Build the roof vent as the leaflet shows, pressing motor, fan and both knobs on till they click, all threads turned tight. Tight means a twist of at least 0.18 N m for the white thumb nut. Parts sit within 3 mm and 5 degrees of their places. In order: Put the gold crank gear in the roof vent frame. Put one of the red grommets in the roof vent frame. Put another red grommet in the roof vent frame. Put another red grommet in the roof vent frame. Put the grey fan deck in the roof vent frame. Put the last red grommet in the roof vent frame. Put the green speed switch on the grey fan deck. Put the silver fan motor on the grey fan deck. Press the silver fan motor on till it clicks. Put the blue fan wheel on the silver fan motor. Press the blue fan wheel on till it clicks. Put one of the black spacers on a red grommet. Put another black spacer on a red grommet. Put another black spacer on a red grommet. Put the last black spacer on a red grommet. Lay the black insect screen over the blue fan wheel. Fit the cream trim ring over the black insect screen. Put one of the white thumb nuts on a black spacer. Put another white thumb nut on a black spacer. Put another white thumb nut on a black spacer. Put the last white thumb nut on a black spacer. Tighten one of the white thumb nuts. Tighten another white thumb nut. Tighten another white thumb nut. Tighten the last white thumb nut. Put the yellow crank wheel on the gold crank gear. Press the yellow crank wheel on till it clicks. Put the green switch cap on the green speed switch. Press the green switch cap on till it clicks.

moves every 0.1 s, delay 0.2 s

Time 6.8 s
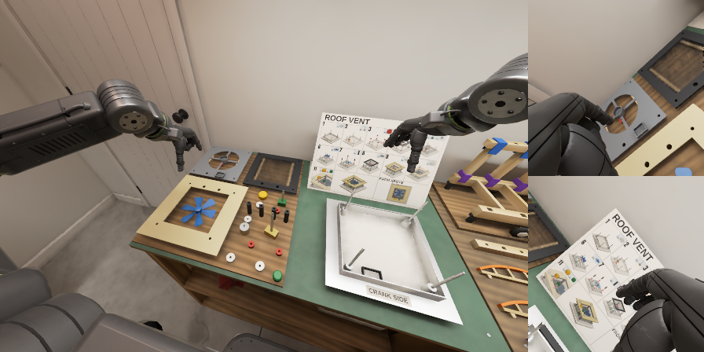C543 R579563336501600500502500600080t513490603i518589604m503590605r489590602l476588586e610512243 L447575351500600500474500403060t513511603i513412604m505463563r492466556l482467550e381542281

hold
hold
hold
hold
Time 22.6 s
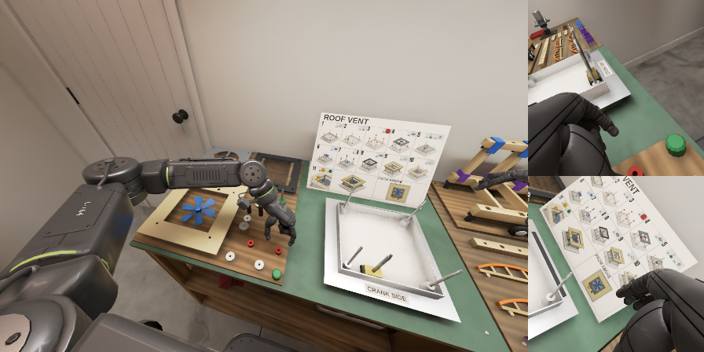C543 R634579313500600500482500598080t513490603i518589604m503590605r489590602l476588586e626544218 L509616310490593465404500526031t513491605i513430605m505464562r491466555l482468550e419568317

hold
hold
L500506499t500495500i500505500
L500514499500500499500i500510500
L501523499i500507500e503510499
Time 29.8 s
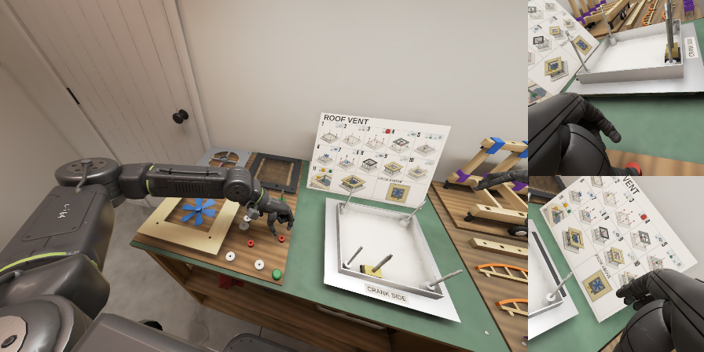C543 R634579313500600500482500598080t513490603i518589604m503590605r489590602l476588586e626544218 L511618319513593467407500462018t513482605i512439605m505464562r492466556l482467550e410565314

L498533500t500499500i500501500
L498534500
L498524499
L499514499
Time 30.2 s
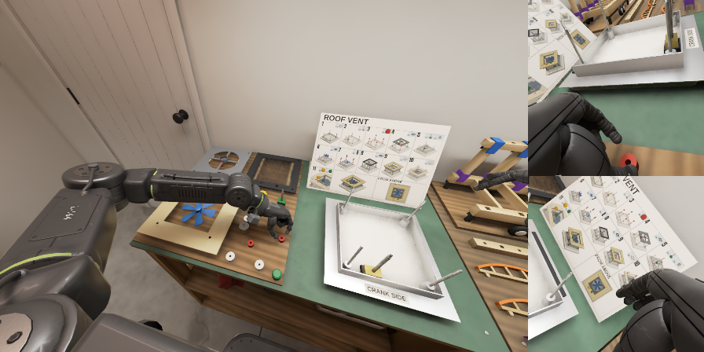C543 R634579313500600500482500598080t513490603i518589604m503590605r489590602l476588586e626544218 L511626319513593467407500462016t513481604i513440605m505464562r492466556l482467550e411569313

hold
hold
hold
hold
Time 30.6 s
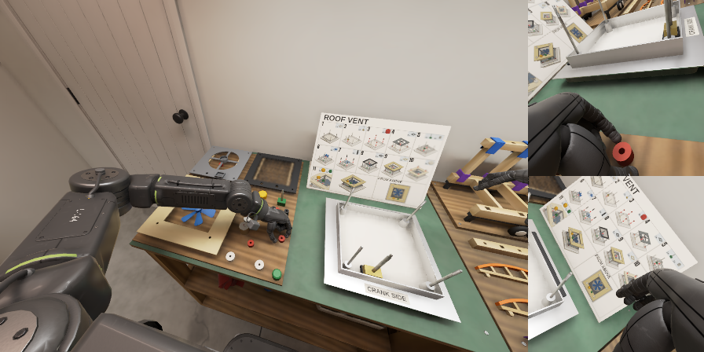C543 R634579313500600500482500598080t513490603i518589604m503590605r489590602l476588586e626544218 L511630319513593467407500462017t513481605i512440605m505464562r492466556l482467550e412571313

L500500500t500495500i500505500
L501500501500500499500
L501501501t500495500i500505500
Lt500496500i501506500
L499501500t500496500i501505500
Lt500496500i501506500
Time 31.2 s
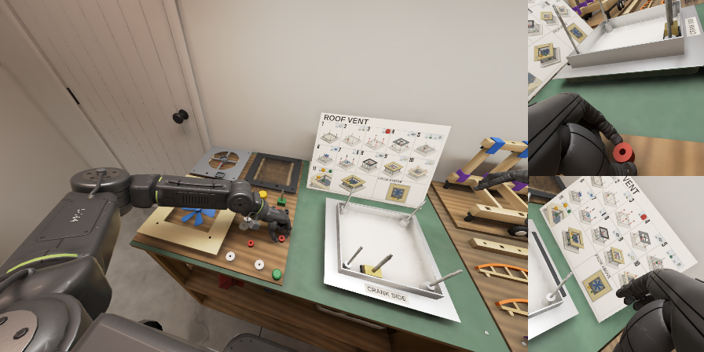C543 R634579313500600500482500598080t513490603i518589604m503590605r489590602l476588586e626544218 L512630319514593467407500462010t513477605i513444605m505464562r492466556l482467550e412571313

L499501499500499500500t500497499i500504499
Lt501492497i501508497m500500498r500500498l500500499
Lt501488496i502512495m500500497l500500498
L499500499500500500500r500500497l501500498
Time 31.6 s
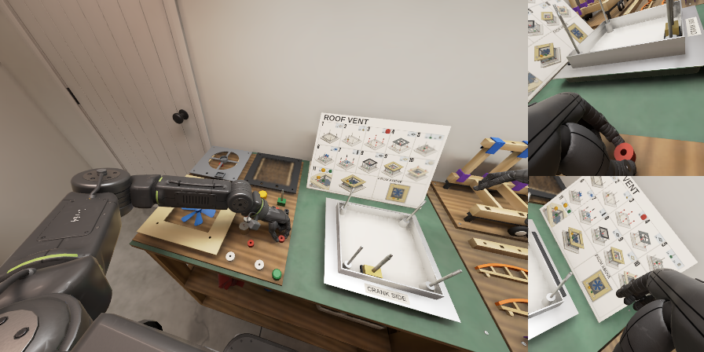C543 R634579313500600500482500598080t513490603i518589604m503590605r489590602l476588586e626544218 L512630320514593467408500462007t513475605i513447606m505464562r492466556l482467550e412572313

Lm500500497l501500498
Lt501488497i501511497m500500497r500500498l501500498
Lr500500498l500500498
hold
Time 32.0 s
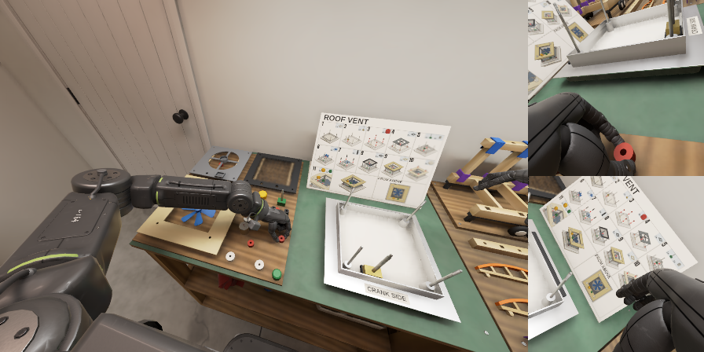C543 R634579313500600500482500598080t513490603i518589604m503590605r489590602l476588586e626544218 L512630320514593467408500462006t513475604i514448605m505463558r492466553l483467548e412572313

Lm500500497r500500498l500500498
hold
L499498499r500500498l500500498
L501490499
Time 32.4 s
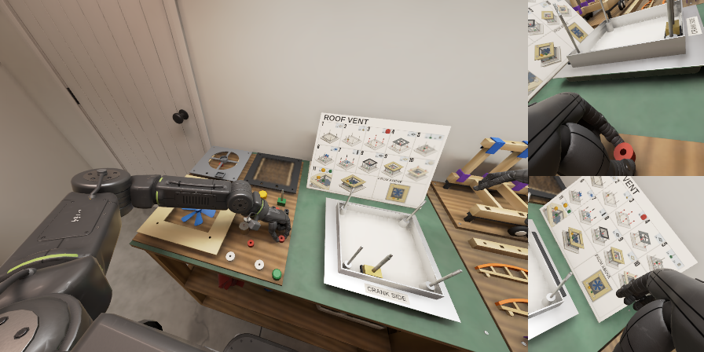C543 R634579313500600500482500598080t513490603i518589604m503590605r489590602l476588586e626544218 L512630320514593467408500462006t513474604i513448605m505463556r492466551l482467546e412572313

L504480497m500499499r499499498l500499499e503489504
L516469491e511486509
L528462483e522484514
L541456476500501500500
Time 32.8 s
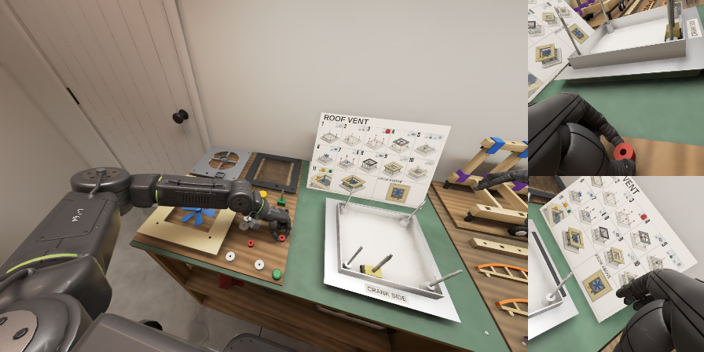C543 R634579313500600500482500598080t513490603i518589604m503590605r489590602l476588586e626544218 L512627319514593467408500462006t513474604i513448605m505463554r492466548l482466544e413569314

L549453472
L553451470
L554451469
L554451468e558476515
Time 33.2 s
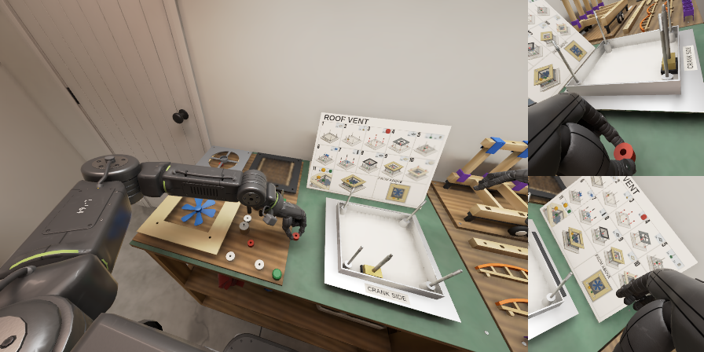C543 R634579313500600500482500598080t513490603i518589604m503590605r489590602l476588586e626544218 L525614313514593467407500462006t513474604i513448605m505462553r491465548l482466544e424564320

L553451468
L550454470
L545461473500500500500
L533479480
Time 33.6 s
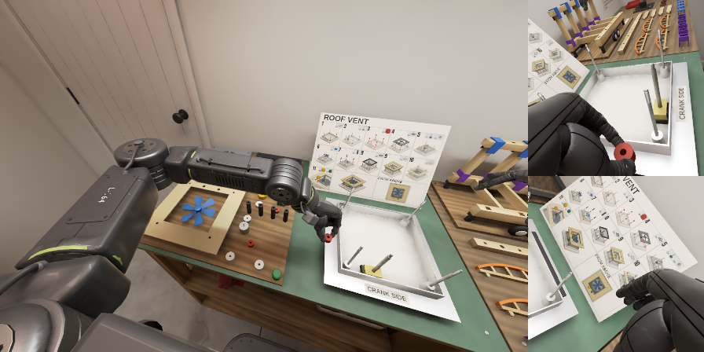C543 R634579313500600500482500598080t513490603i518589604m503590605r489590602l476588586e626544218 L540600304513593467407500462006t513474604i513448605m505462553r491465548l482466544e438559323

L521497487
L510506493
hold
hold
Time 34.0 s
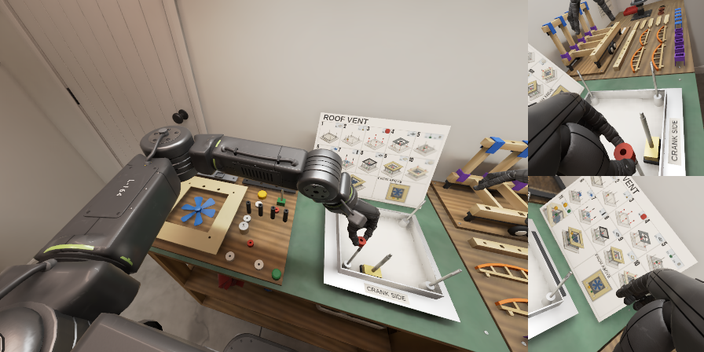C543 R633579313500600500482500598080t513490603i518589604m503590605r489590602l476588586e625544218 L552592298513593467407499462006t513474604i513448605m505462553r491465548l482466544e451554324

hold
hold
hold
hold
L498500500501500500500
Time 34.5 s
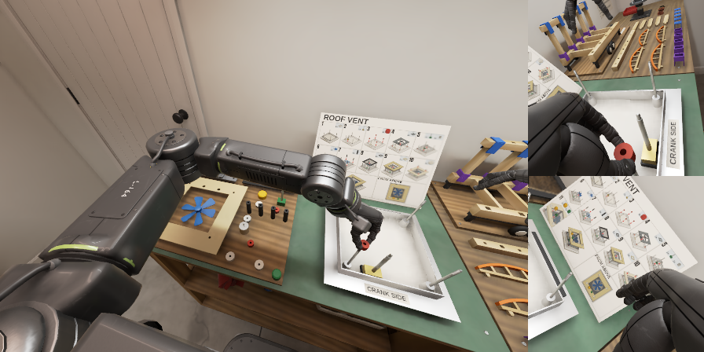C543 R633579313500600500482500598080t513490603i518589604m503590605r489590602l476588586e626544218 L553594297513593467407500462006t513474604i513448605m505462553r491465548l482466544e453555324

L498502500
L498504500
L499506499
L499506499
hold
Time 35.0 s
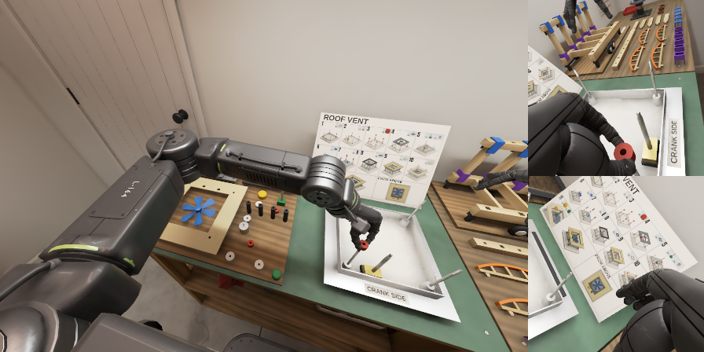C543 R633579313500600500482500598080t513490603i518589604m503590605r489590602l476588586e626544218 L553594297513594467407500462006t513474604i513448605m505462553r491465548l482466544e453555324

hold
hold
hold
L498508499
L498518499
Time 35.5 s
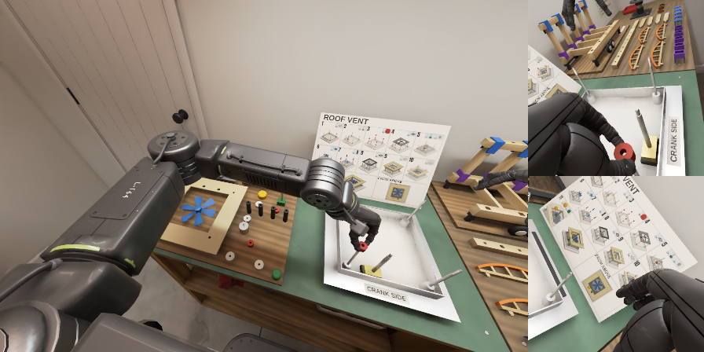C543 R633579313500600500482500598080t513490603i518589604m503590605r489590602l476588586e626544218 L553596297513594467407500462006t513474604i513448605m505462553r491465548l482466544e453556324

L499529499
L499536500e500518499
L499541499
L499541499
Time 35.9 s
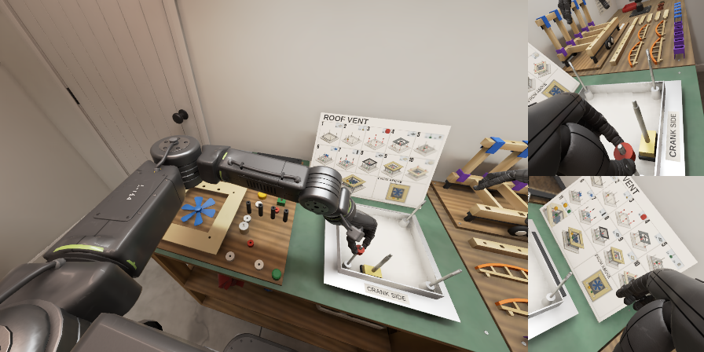C543 R633579313500600500482500598080t513490603i518589604m503590605r489590602l476588586e626544218 L553603297513594467407500462006t513474604i513448606m505462553r491465548l482466544e453560324

L499537499
L499531499
L498520499
L498511499
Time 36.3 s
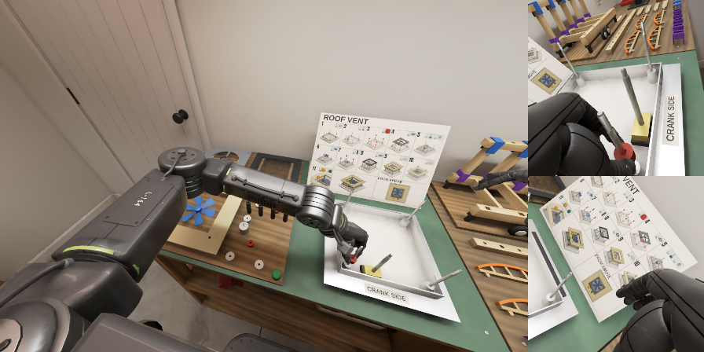C543 R633579313500600500482500598080t513490603i518589604m503590605r489590602l476588586e626544218 L553614297513594467407500462006t513474604i513448606m505462553r491465548l482466544e453566323

hold
hold
hold
hold
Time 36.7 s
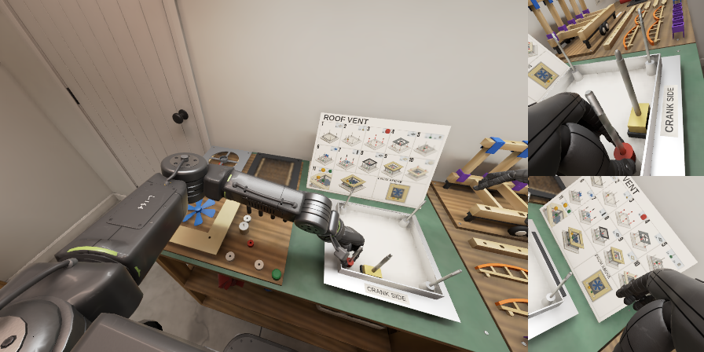C543 R633579313500600500482500598080t513490603i518589604m503590605r489590602l476588586e626544218 L553618297513594467407500462006t513474604i513448606m505462553r491465548l482466544e453569323

L499499499t500494498i501506498
L499498499t500499500i500501500
Lt500501500i500499500
L499495499t500502500i500498500
L499486499t500502500i500498500
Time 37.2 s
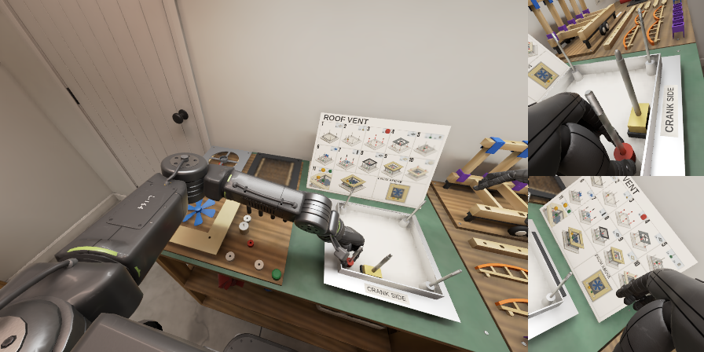C543 R633579313500600500482500598080t513490603i518589604m503590605r489590602l476588586e626544218 L553618297513594467407500462008t513475605i513447606m505462553r491465548l482466544e453569323

L499473499t500503500i500497500
L499455499t500506500i500494500m500500502r500500502l500500501
L496441500500501500500t500505500m500501506l500501504e498463504
L485440503500504500500m500502506r500501505
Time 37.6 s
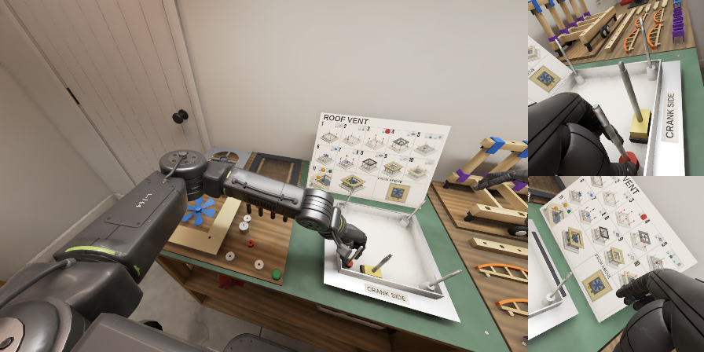C543 R633579313500600500482500598080t513490603i518589604m503590605r489590602l476588586e626544218 L553613297513594467407500462012t513478605i513444606m505462553r491465548l482466544e453567323

L470450507500507500500m500501506r500500503
L450472513500511500500m500500504r500500502
L433493518500515500500r500500502l500500501
L423508521499517500500l500500501
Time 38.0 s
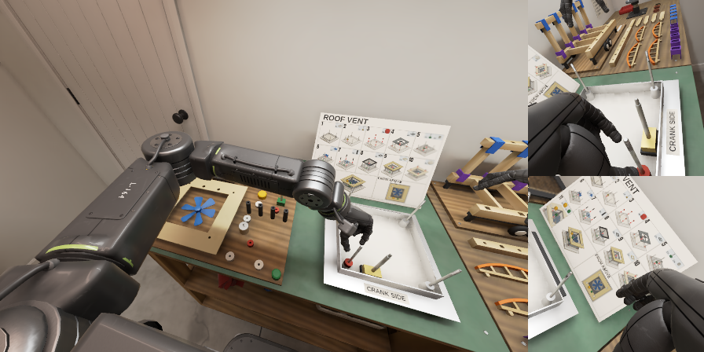C543 R633579313500600500482500598080t513490603i518589604m503590605r489590602l476588586e625544218 L546595299511594467405500467018t513482605i513439606m506464561r491466552l482467548e445556324

L418515522499519500500l500500501
L417518522499519500500r500500502l501500501
L417519522499519500500l501500501e433514472
L417519522500519500500
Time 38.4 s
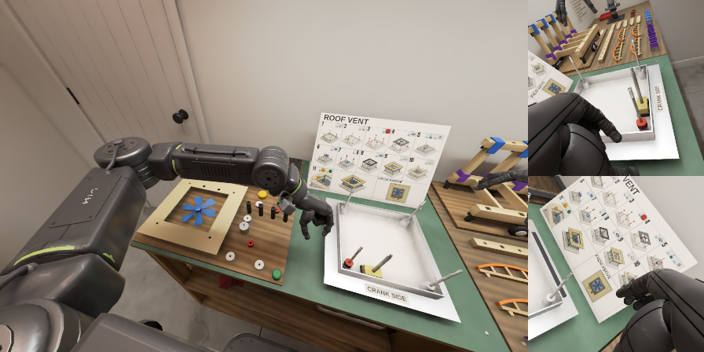C543 R634579313500600500482500598080t513490603i518589604m503590605r489590602l476588586e626544218 L523598306505594465401500485018t513482605i513439606m506464562r492466554l482467549e423560320

L418521522500519500500l500500501
L427528519500517500500
L439537516499514501500
L459541510499510501500
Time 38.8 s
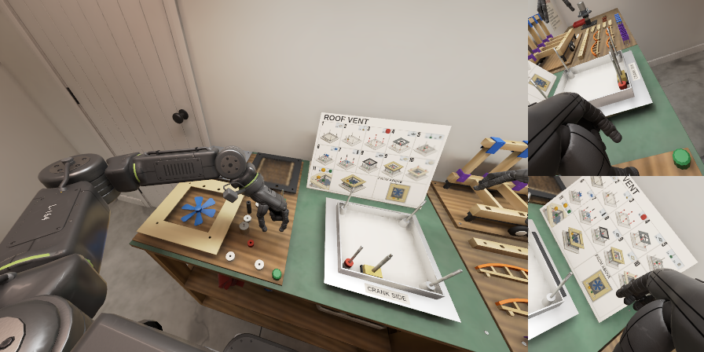C543 R634579313500600500482500598080t513490603i518589604m503590605r489590602l476588586e626544218 L501603312500594465400501503018t513482605i513439606m506464562r492466555l482467550e408563312

L476538505
L489526502
L495514500
L498506499
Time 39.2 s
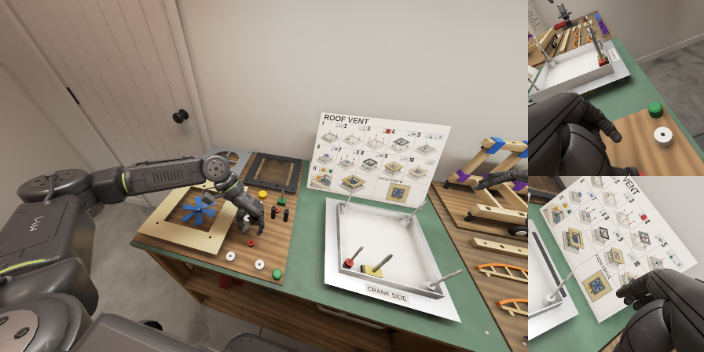C543 R634579313500600500482500598080t513490603i518589604m503590605r489590602l476588586e626544218 L488615315496593464401501513018t513482605i513439606m506464562r492466556l482467550e400567306

hold
hold
hold
L500512499t500499500i500501500
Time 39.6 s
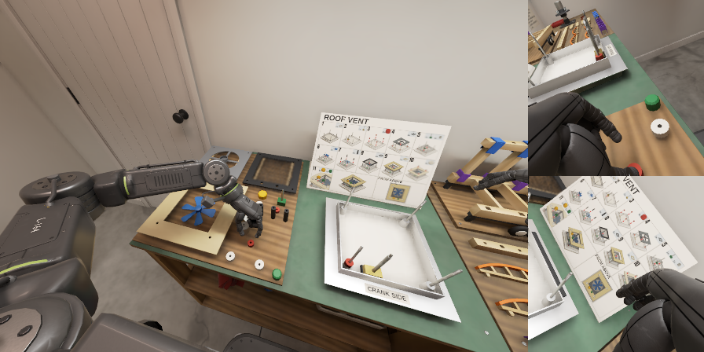C543 R634579313500600500482500598080t513490603i518589604m503590605r489590602l476588586e626544218 L488617316495593464401500513018t513482605i513439606m506464562r492466556l482467550e400568306

L500524499e504505502
L500533499e506510502
L499534500
L499525499
hold
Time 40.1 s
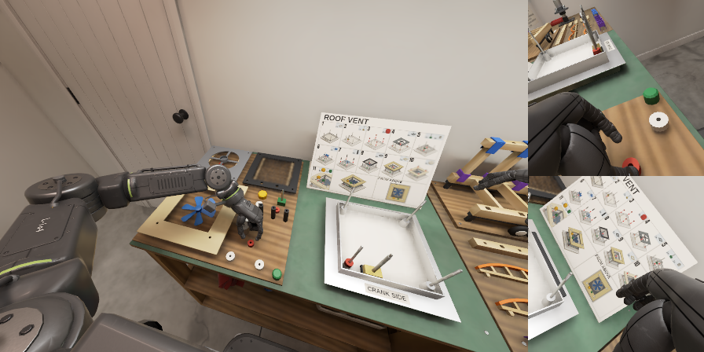C543 R634579313500600500482500598080t513490603i518589604m503590605r489590602l476588586e626544218 L488624316495593464401500513017t513481605i513440606m506464562r492466556l482467550e401571306

hold
hold
hold
L499500500t500497500i500504500
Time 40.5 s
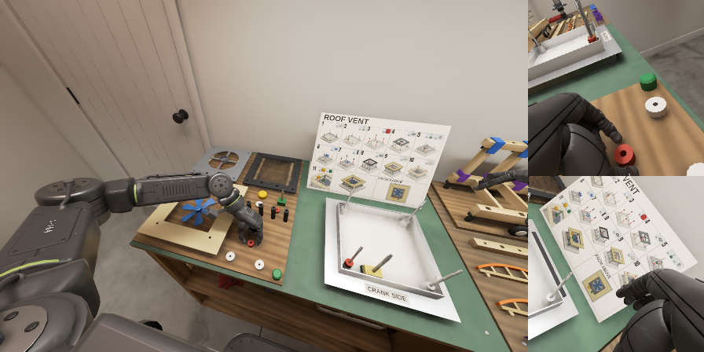C543 R634579313500600500482500598080t513490603i518589604m503590605r489590602l476588586e626544218 L488629316495593464401500513017t513481605i513440606m506464562r492466556l482467550e402572306

L499501500t500495500i500506500
Li500506500
L500501499501500500500t500495500i500507500
L500501499t499496500i500507500
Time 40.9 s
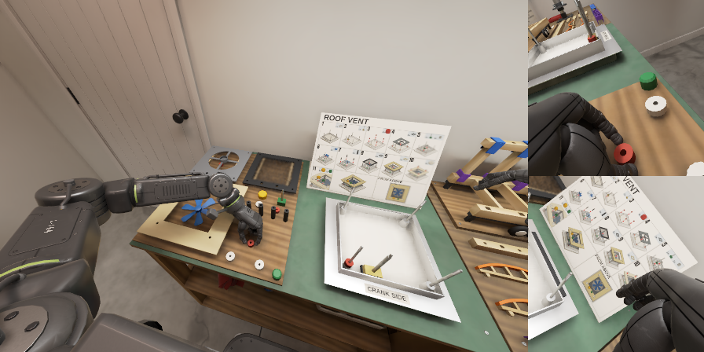C543 R634579313500600500482500598080t513490603i518589604m503590605r489590602l476588586e626544218 L488630316495593464401500513010t513477605i513445606m506464562r492466556l482467550e402573306

Lt499500500i500504500
L499501499t500495499i501506498r500500499
L499501499500499500500t501490497i502509496m500500498r500500497l500500498
Lt502486496i502511496m500500497l501500498
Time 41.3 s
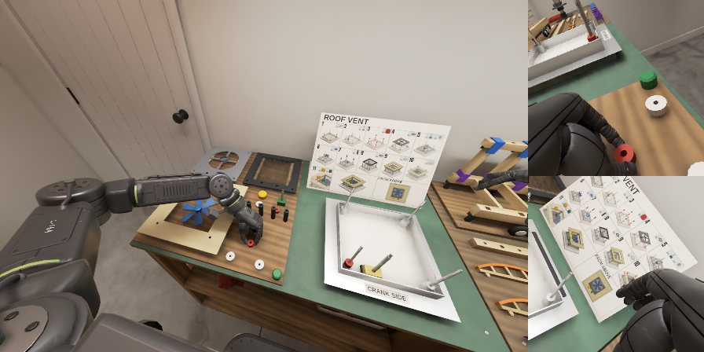C543 R634579313500600500482500598080t513490603i518589604m503590605r489590602l476588586e626544218 L488630316495594465401500513008t512477605i513449606m506464562r492466555l482467550e402573306

L499500499500500500500
L499500499500501500500t501487496i501512496m500500497r500500498l501499498
L499499499500502500500m500500497r500500498
L500492500i502513496r500500498l500500498
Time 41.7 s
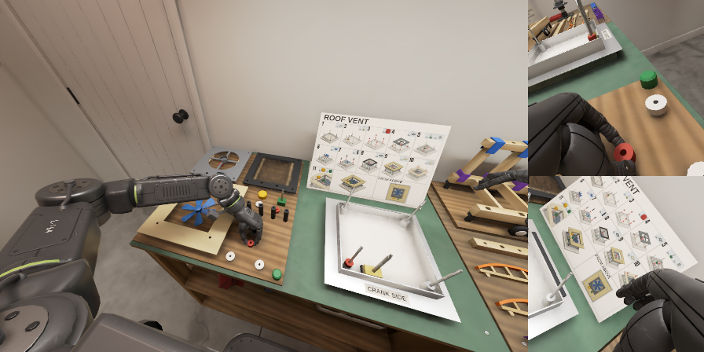C543 R634579313500600500482500598080t513490603i518589604m503590605r489590602l476588586e626544218 L488630316495594465401500513006t513475604i513448606m506464559r492466553l482467548e402573306

L504484501
L517476506500498500500m500500497r500500498l500500498
L533470511500495500500
L551467517500492500500
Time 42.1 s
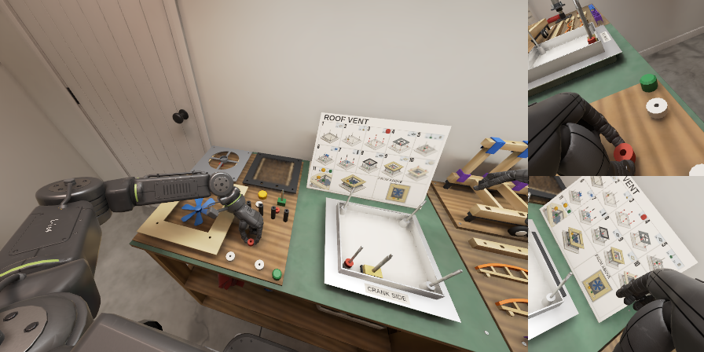C543 R634579313500600500482500598080t513490603i518589604m503590605r489590602l476588586e626544218 L489627316495594465401500514006t512475604i513448606m506463556r492466551l482467546e403572307

L563465521500490499500t502488497m500499498r500499498l500499498e547489530
L570465523500490499500
L572464524500489499500
L573464524501489499500
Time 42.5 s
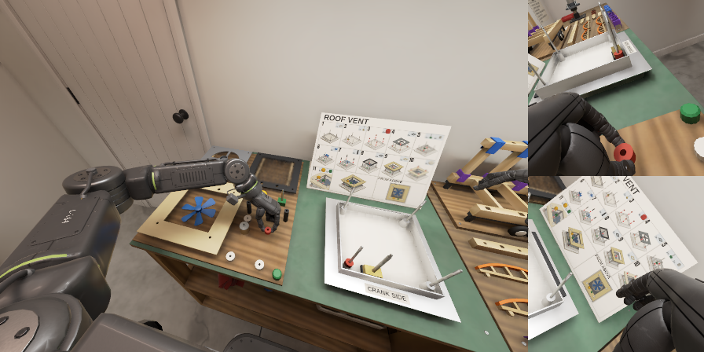C543 R634579313500600500482500598080t513490603i518589604m503590605r489590602l476588586e626544218 L504618321497593464400499506006t512475604i514449606m506463554r492466549l482466544e411570313

L574464524501488499500r500499499l500499499
L574464524501488499500
L574464524501488499500e571478512
L574463525501489499500
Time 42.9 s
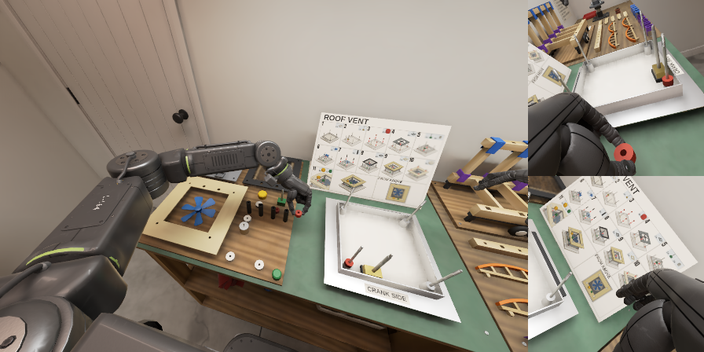C543 R634579313500600500482500598080t513490603i518589604m503590605r489590602l476588586e626544218 L527607329501593464400500495007t513475604i514449606m506462553r492465547l482465543e430566321

L573464525501489500500
L570465523501489499500
L564471521501490499500
L548486515501492499500
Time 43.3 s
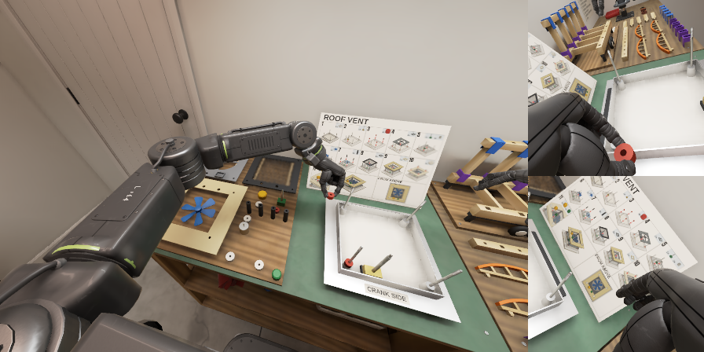C543 R633579313500600500482500598080t513490603i518589604m503590605r489590602l476588586e626544218 L553595338506593465402499482007t513475604i514449606m506462553r492464547l482465542e458558323

L531502510501494499500
L514509505
hold
hold
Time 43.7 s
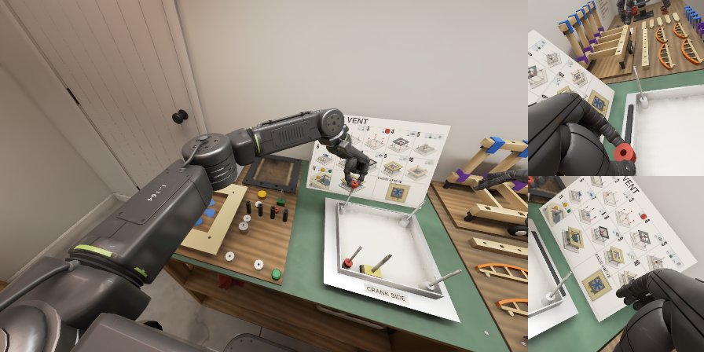C543 R633579313500600500482500598080t513490603i518589604m503590605r489590602l476588586e625544218 L565592342508593465403500476007t513475604i514449606m506462553r492464547l482465542e470556321

Lt503488496
hold
hold
L499499499500500501500
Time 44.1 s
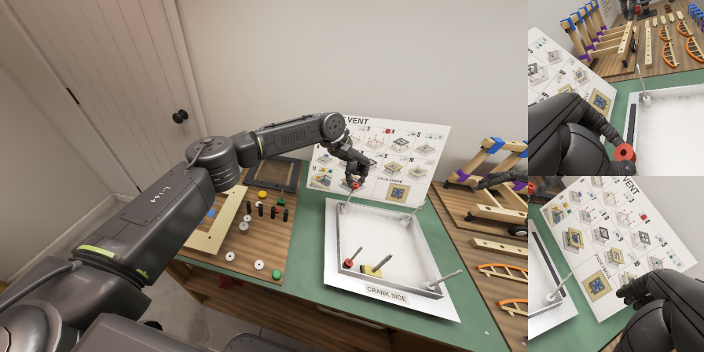C543 R633579313500600500482500598080t513490603i518589604m503590605r489590602l476588586e626544218 L566593343509594466403500475007t514475604i514449606m506462553r492464547l482465542e472557320

L499499499500500502500
L500501499
L500503499500500502500
L499505499
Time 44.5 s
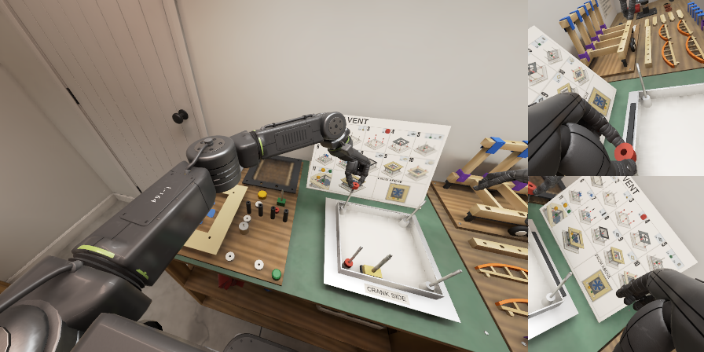C543 R633579313500600500482500598080t513490603i518589604m503590605r489590602l476588586e626544218 L566594343508594466403499475007t514475604i514449606m506462553r492464547l482465542e473557320

L498506499
L498505499
hold
hold
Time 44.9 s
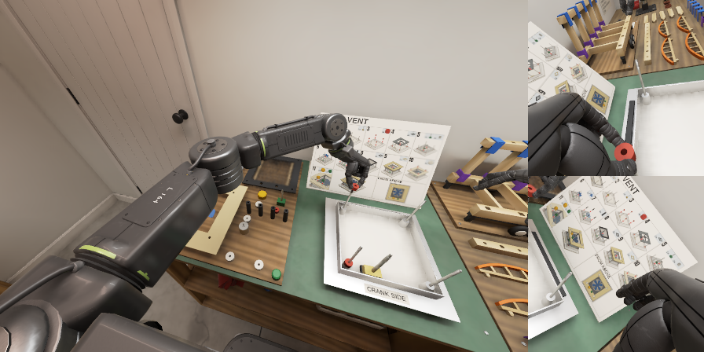C543 R633579313500600500482500598080t513490603i518589604m503590605r489590602l476588586e626544218 L566595343507594466403498475007t514475604i514449606m506462553r492464547l482465542e474557320

hold
hold
L498508499
L498517499
